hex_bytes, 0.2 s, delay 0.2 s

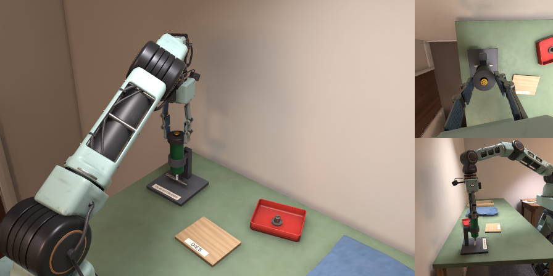R -72 657 1100, 1 100 -1, 91 -1 -42, 56. Base. Camera 1668, 2 52 85, 100 -3 0

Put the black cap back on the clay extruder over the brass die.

8018027FB8027FAD28AA3800800800
